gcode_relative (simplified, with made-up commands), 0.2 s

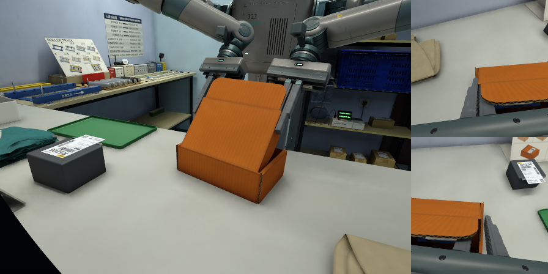R 541 -74 145, 65 -16 -74, -28 -96 -5, 22. L 592 127 148, 66 -15 -73, -18 -98 4, 2. Base. Camera 1093 171 311, -86 -36 -37, -40 92 2

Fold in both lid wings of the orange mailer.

T1 G91 G1 X-19.7 Y4.1 Z6.2 A-0.2 B5.9 C2.2 S22.0
T2 G91 G1 X0.0 Y0.1 Z0.0 A-0.2 B-0.2 C-0.4 S0.0
